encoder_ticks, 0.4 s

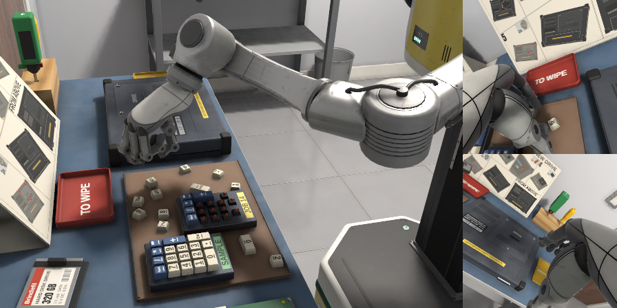R joints 92 71 -59 113 -101 87 -117, 563 -179 256, 0 0 -100, 100 0 0, 104, tips 9 -10 133, 25 112 135, 7 113 135, -11 113 131. L joints 70 41 -63 90 42 -89 84, 778 171 61, 0 0 -100, -92 -40 0, 14, tips 16 -29 122, 18 -72 123, 6 -47 80, -11 -44 71. Torso joints 610. Camera 826 956 569, -21 -82 -54, -97 23 2
3094,2851,1374,3329,900,3040,717,104,9,-10,133,25,112,135,7,113,135,-11,113,131,2839,2509,1332,3074,2528,1037,3002,14,16,-29,122,18,-72,123,6,-47,80,-11,-44,71,610

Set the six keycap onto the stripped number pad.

3095,2852,1375,3330,901,3041,717,104,9,-10,133,25,112,135,7,113,135,-11,113,131,2836,2511,1332,3075,2527,1040,3001,14,16,-29,122,18,-72,123,6,-48,80,-11,-44,71,610
